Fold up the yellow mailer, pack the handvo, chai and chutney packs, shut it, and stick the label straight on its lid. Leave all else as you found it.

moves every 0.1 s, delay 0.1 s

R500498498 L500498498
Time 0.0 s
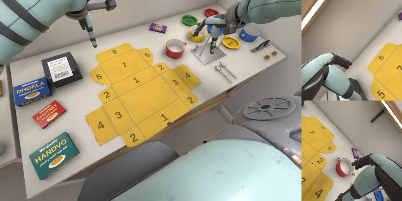C561 R554576357500600500452500588080t513490603i518589604m503590605e611501287 L455572351500600500547500412081t513510603i518411604m503411605e417550278 E472555

B498497501
B494490503
B488480506
R504499499 B481469509
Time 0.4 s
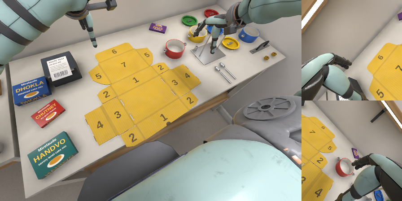C561 R555576357500600500452500588080t513490603i518589604m503590605e613501287 L456572351500600500547499412081t513510603i518411604m503411605e419549278 E472555

B476461512
B472454514
B469449515
B468446516
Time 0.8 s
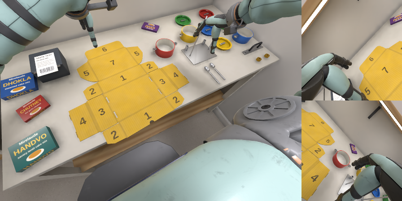C561 R554576357500600500452500588080t513490603i518589604m503590605e611501287 L456571351500600500547500412081t513510603i518411604m503411605e417550278 E472555

B468446516
B468447515
L498499499 B469450514
B473455513
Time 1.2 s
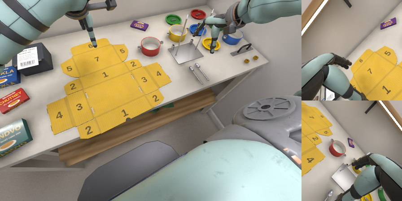C561 R554577357500600500452500588080t513490603i518589604m503590605e610501287 L455572351499600500547500412081t513510603i518411604m503411605e416550278 E472555

B477462512
B482471509
B488480506
B494490503
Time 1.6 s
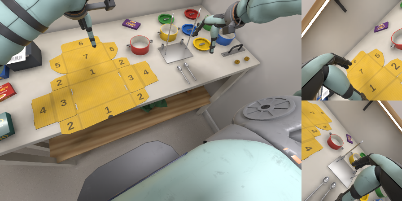C561 R553577357499600500452500588080t513490603i518589604m503590605e609501288 L454571351499600500548500412081t513510603i518411604m503411605e414550278 E472555

hold
hold
hold
hold
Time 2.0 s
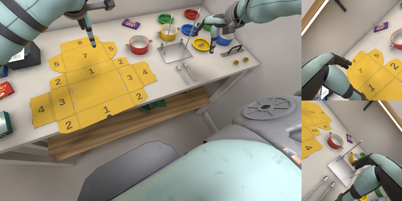C561 R554576357500600500452500588080t513490603i518589604m503590605e611501288 L455572351500600500548500412081t513510603i518411604m503411605e417550278 E472555

hold
hold
hold
hold
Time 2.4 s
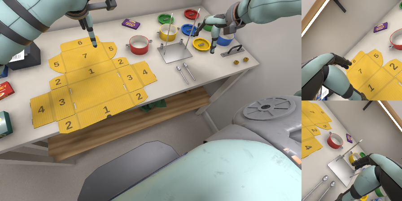C561 R554577357500600500452500588080t513490603i518589604m503590605e611501287 L455572351499600500547500412081t513510603i518411604m503411605e416550278 E472555

hold
hold
R501494498e498494501 L501494498e500492499
R501487498e496484500 L501486498e499478497
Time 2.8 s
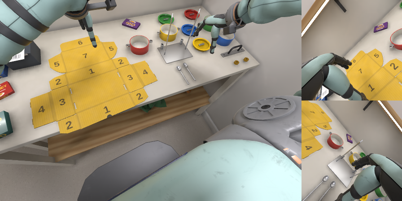C561 R554576357500600500452500588080t513490603i518589604m503590605e610500287 L455571351500600500547500412081t513510603i518411604m503411605e417549278 E472555

R500482498501500500500e497480502 L500481497e500471495
R499484498e498483504 L499485497e501474495
R499492498500500500500e498490505 Le500483497
Re498498504 L499500500
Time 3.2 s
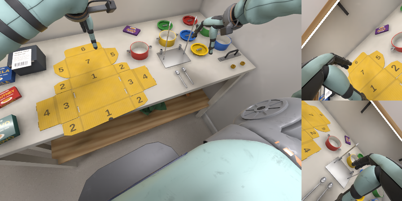C560 R552577360500600500452500588080t513490603i518589604m503590605e607499291 L454572354499600500548500412081t513510603i518411604m503411605e415544279 E472555

hold
hold
R500498499
hold
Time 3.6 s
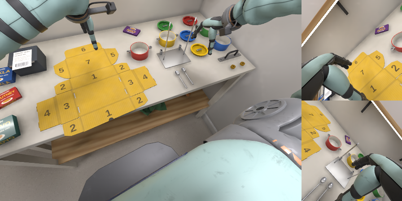C560 R553577360500600500452500588080t513490603i518589604m503590605e607499290 L454573354500600499548500412081t513510603i518411604m503411605e415544279 E472555

E513498
E539495
E570491
E591489
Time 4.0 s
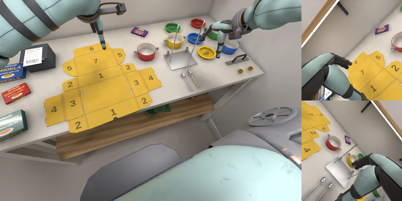C559 R569578352500600500465500594080t513490603i518589604m503590605e614499276 L470573359500600500535500406081t513510603i518411604m503411605e421544290 E480554

E592489
E571491
hold
hold
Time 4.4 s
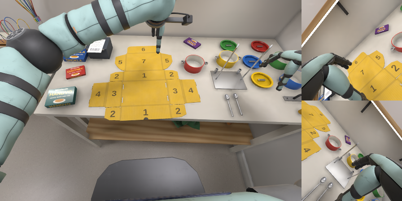C557 R603578323500600500497500600080t513490603i518589604m503590605e621499236 L512573362500600500503500400081t513510603i518411604m503411605e444545312 E499552

hold
hold
hold
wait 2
Re505507499
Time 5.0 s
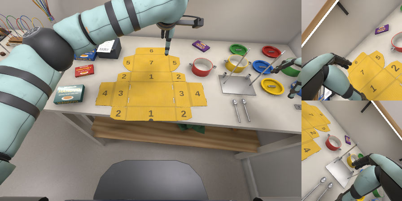C557 R605578321500600500499500600080t513490603i518589604m503590605e621499234 L515573361500600500501500400081t513510603i518411604m503411605e445545314 E500552

Re512516496
Re516522495
Re515522496
Re512521497
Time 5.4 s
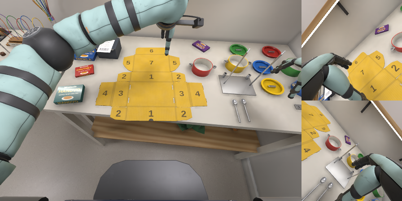C557 R605578321499600500499500600080t513490603i518589604m503590605e626507232 L515573362500600500501500400081t513510603i518411604m503411605e445545314 E500552

Re510519498
Re509517499 L498498499
Re508515499
Re506514500
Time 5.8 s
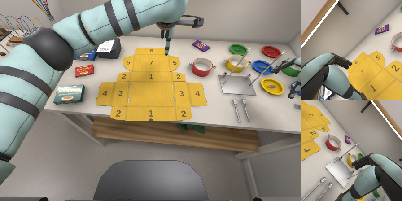C557 R605578321500600500499500600080t513490603i518589604m503590605e630514230 L515573362500600500501500400081t513510603i518411604m503411605e445545314 E500552

Re505514500
Re505514500
Re505513501
Re504512501
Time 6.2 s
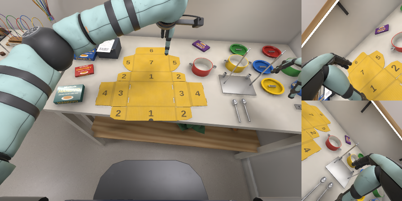C557 R605578321500600500499500600080t513490603i518589604m503590605e632520229 L515573362500600500501500400081t513510603i518411604m503411605e445545314 E500552

Re504513500
Re503513502
Re503513501
Re503516501
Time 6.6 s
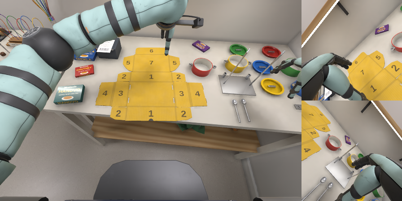C557 R605578321500600500499500600080t513490603i518589604m503590605e633526229 L515573362500600500501500400081t513510603i518411604m503411605e445545314 E500552

Re503518501
Re502519503
Re502520501
Re502524501
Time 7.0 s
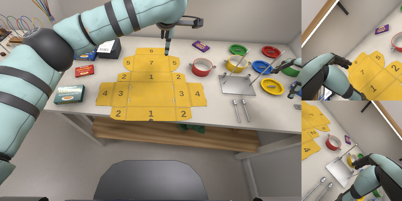C557 R605578321500600500499500600080t513490603i518589604m503590605e634535229 L515573362499600500501500400081t513510603i518411604m503411605e445545314 E500552

Re500529503 Le501499500
Re499521505
hold
hold
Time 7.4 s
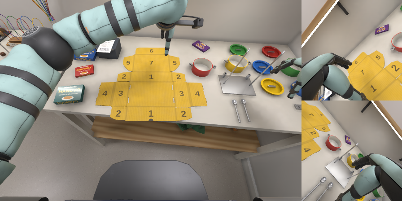C557 R605578321500600500499500600080t513490603i518589604m503590605e634543230 L514573362499600500501500400081t513510603i518411604m503411605e445545314 E500552

R499498498500500500500
hold
R502497498499500497500
R507496498498501492500
R512494499497502488500e501478506
